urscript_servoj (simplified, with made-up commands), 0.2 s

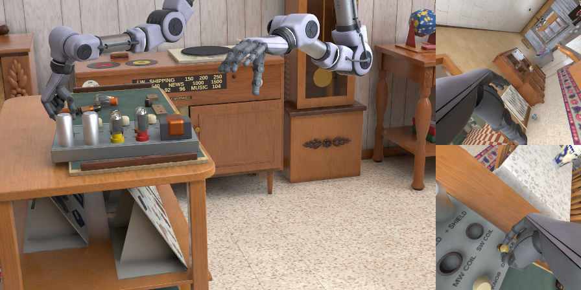R joints 39 -2 51 -14 -84 38, 600 -276 82, -39 17 -91, 71 -57 -41, 5, tips 15 33 124, 22 61 125, 5 45 63, -12 43 56, -28 40 51. L joints -17 3 135 0 -45 0, 455 282 250, 59 4 -80, -80 5 -59, 96, tips 15 12 123, 26 -105 124, 5 -106 125, -16 -106 122, -40 -102 103. Torso joints 609. Base. Camera 1507 1339 573, -64 -70 -31, -73 68 -2
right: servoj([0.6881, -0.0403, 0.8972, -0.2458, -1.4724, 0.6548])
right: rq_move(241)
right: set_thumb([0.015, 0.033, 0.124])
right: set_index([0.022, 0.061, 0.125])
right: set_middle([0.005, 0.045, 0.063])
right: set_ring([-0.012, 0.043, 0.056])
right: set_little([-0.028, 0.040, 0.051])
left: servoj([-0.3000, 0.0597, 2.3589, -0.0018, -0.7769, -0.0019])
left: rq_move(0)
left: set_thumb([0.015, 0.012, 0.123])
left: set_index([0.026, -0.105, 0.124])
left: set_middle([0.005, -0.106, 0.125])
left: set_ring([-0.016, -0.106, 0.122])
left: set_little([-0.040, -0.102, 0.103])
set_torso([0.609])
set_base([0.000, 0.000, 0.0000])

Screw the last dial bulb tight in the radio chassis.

right: servoj([0.7201, -0.0448, 0.8332, -0.2777, -1.5607, 1.1246])
right: rq_move(255)
right: set_thumb([0.016, 0.042, 0.121])
right: set_index([0.021, 0.051, 0.122])
right: set_middle([0.005, 0.044, 0.063])
right: set_ring([-0.012, 0.042, 0.056])
right: set_little([-0.027, 0.039, 0.052])
left: servoj([-0.3012, 0.0608, 2.3593, -0.0018, -0.7766, -0.0012])
set_base([0.000, 0.000, 0.0001])
